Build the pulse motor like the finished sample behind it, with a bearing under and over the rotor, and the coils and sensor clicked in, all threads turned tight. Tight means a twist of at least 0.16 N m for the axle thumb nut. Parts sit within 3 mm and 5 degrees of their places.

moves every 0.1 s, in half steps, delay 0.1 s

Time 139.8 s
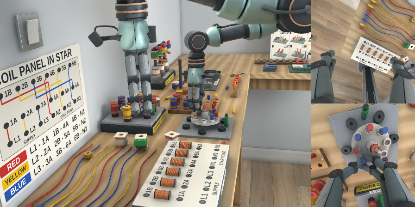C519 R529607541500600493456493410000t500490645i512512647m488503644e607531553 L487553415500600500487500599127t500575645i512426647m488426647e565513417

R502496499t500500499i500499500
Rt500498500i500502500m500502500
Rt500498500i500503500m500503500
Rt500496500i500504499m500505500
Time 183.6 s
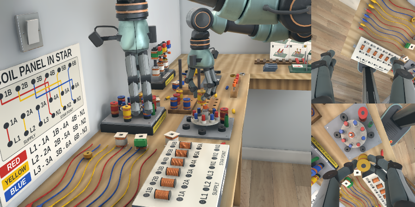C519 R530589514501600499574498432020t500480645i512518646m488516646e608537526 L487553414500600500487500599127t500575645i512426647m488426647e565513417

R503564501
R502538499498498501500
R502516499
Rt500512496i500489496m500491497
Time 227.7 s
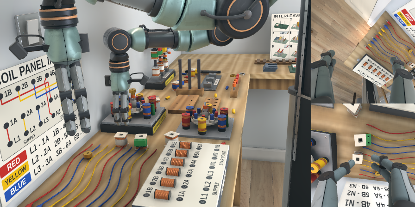C519 R469596498500600500492500400038t500472645i512526646m488527647e543537525 L459552394500600500466500594127t500575645i512426647m488426647e534513413

hold
hold
hold
hold
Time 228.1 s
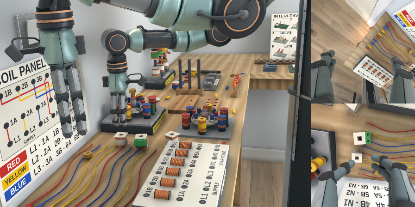C519 R467597497500600500492500400038t500472645i512526646m488527647e543537525 L457553394500600500466500594127t500575645i512426647m488426647e533512412

hold
R489498494
R471500486500502500500
R447504476500506500500
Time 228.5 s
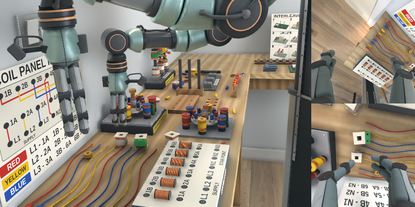C519 R466597497500600500492500400038t500472645i512526646m488527647e542537524 L458553394500600500466500594127t500575645i512426647m488426647e533513412

R430510470500508500500
R421524465501508502500
R421540465501508502500
R434552468499508503500
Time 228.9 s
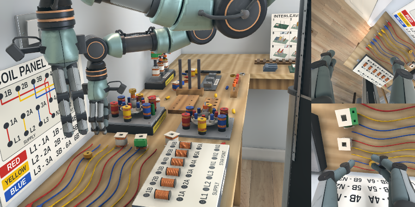C519 R451601490501600500486501401038t500472645i512526646m488527647e528534518 L458553394500600500466500594127t500575645i512426647m488426647e533513412

R449554475498508501500
R470544484498506501500
R484528493501504502500
R497514499501502502500
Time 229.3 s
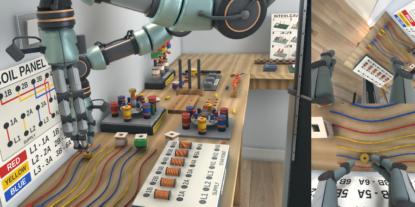C519 R441612485500600500482500402038t500472645i512526646m488527647e512526511 L458553394500600500466500594127t500575645i512426647m488426647e534513413

hold
hold
hold
R504504499t500504500i500497500m500497500
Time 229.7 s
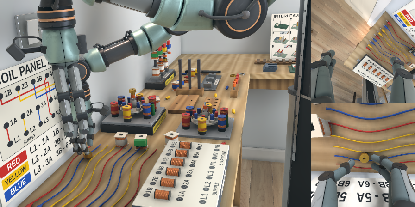C519 R441613485500600500481500402038t500472645i512526646m488527647e511525510 L458553394500600500466500594127t500575645i512426647m488426647e534513413

R506510498t500510498i500493499m500492499
R506516498t500502500i500498500m500497500
R506520498t500511497i500491498m500491498
R504516499t500498501i500501501m500501501
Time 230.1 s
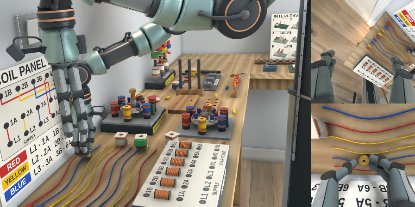C519 R441616485500600500481500402028t500477645i512522646m488522646e510525510 L458553394500600500466500594127t500575645i512426647m488426647e533513412

R502510499
Rt500494502m500504501
Rt500497501
hold
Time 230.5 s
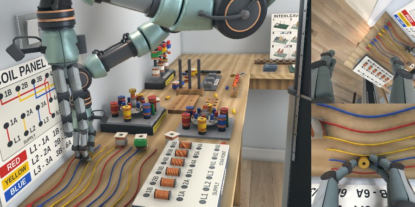C519 R441618484500600500481500402030t500476646i512523647m488523647e508523509 L458553394500600500466500594127t500575645i512426647m488426647e533513412

R505498502
Rt500505500i500496500m500495500
Ri500495500
Rt500506500i500495500m500495500
Rt500505500i500495500m500495500
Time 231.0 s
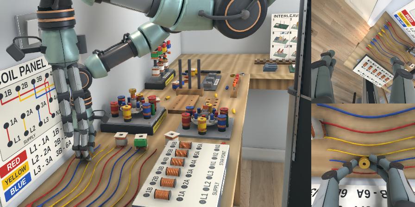C519 R441618484500600500481500402025t500479646i512520647m488520647e508523509 L458553394500600500466500594127t500575645i512426647m488426647e533513413

Rt500505500i500495500m500495500
Rt500501500i500499500m500499500
Rt500505497i500496498m500497498
Rt500509496i500493497m500494497
R503496501t500512495i500491497m500492497
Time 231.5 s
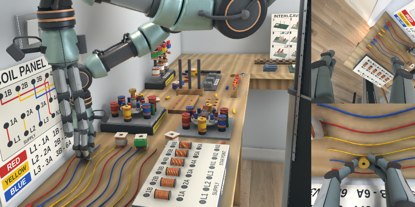C519 R441618484500600500481500402019t500481646i512518647m488518647e508523509 L458553394500600500466500594127t500575645i512426647m488426647e533513412

R504488500500498500500
R510478504500494500500
R524466512498486501500
R540458519498482501500
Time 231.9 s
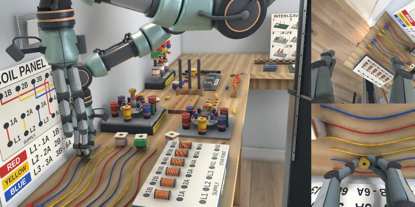C519 R442617485500600500483500401017t500483645i512517647m488517646e510525510 L458553394500600500466500594127t500575645i512426647m488426647e533513412

R559454528500478500500
R572452534500474500500
R581452541500472500500
R586452543500472500500
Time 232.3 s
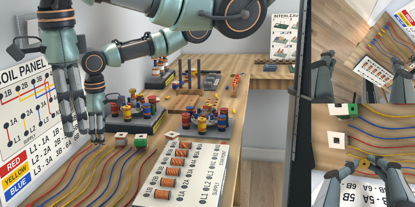C519 R453607490500600499499499400017t500483645i512517647m488517646e527534517 L458553394500600500466500594127t500575645i512426647m488426647e534513412

R589452544500470500500
R589450544499468498500
R591452545501470497500
R591456545502470499500
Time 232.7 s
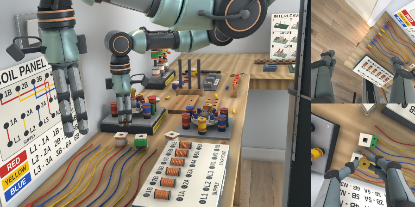C519 R471597500500600499521499402017t500483645i512517647m488517646e546537528 L458553394500600500466500594127t500575645i512426647m488426647e533513412

R591468545500470500500
R594480546499470498500
R596490546499470498500
R599494549500470500500
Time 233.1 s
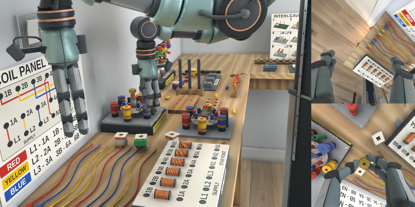C519 R491590510500600499542499409017t500483645i512517647m488517646e564535541 L458553394500600500466500594127t500575645i512426647m488426647e533513412

R599498549500470500500
R599500549500470500500
R599500549499470498500
R599498549499472498500
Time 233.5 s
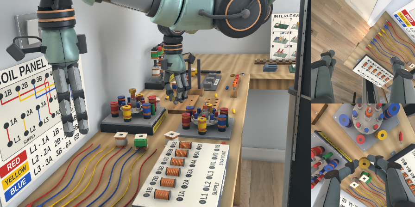C519 R512590520500600499561499421017t500483645i512517647m488517646e582524557 L458553394500600500466500594127t500575645i512426647m488426647e533512412

R591502544499472498500
R579508537500472500500
R555512525500478500500
R534512515500486500500
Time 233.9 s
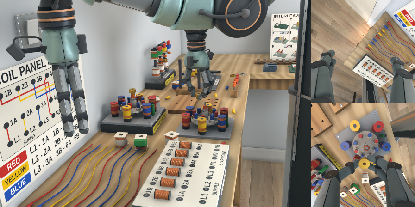C519 R530591530501600499577498436017t500483645i512517647m488517646e593507572 L458553394500600500466500594127t500575645i512426647m488426647e533512412

R516508507t500509497i500491497
R505504502500498500500
hold
hold
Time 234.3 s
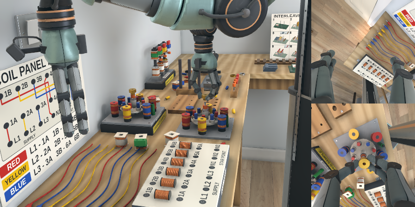C519 R535593532501600498581498441017t500483645i512517647m488517646e595504574 L458553394500600500466500594127t500575645i512426647m488426647e533512412

hold
R502502499502500499500
R502506499
R502510499503500501500
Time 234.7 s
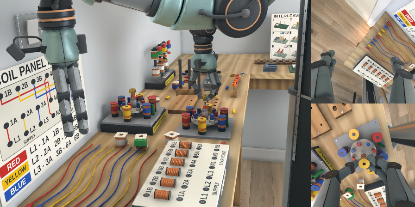C519 R534593532502600499581498441017t500483645i512517647m488517646e595504573 L458553394500600500466500594127t500575645i512426647m488426647e533512412

R502512499
R502510499
R502508499
hold
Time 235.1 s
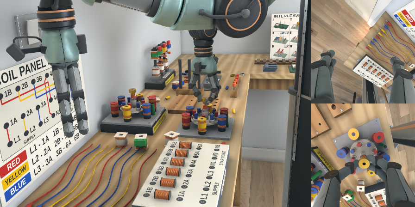C519 R534596532501600500581499441017t500483645i512517647m488517646e596506570 L458553394500600500466500594127t500575645i512426647m488426647e533512412

hold
hold
R503498501500502500500t500514494i500488495m500489496
R503498501500508500500i500487495
R503498501500524500500t500515494
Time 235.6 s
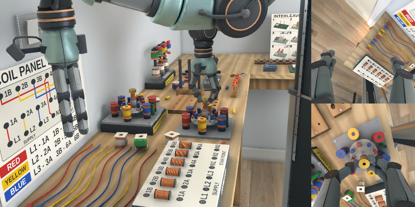C519 R534596532501600500581499441017t500483645i512517647m488517646e596506570 L458553394500600500466500594127t500575645i512426647m488426647e533512412

R503498501500542500500m500488496
R504498500502570499500
R504498500503594501500
R504498500503608501500
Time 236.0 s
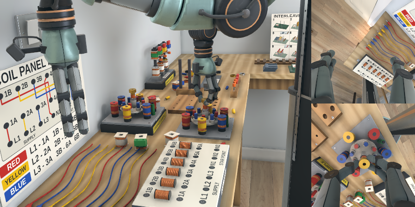C519 R535596532502600500558499419016t500483645i512516646m488517646e596506570 L458553394500600500466500594127t500575645i512426647m488426647e533512412

R504498500502610499500
R504498500500610500500
R504498500503610501500
R504498499503608501500
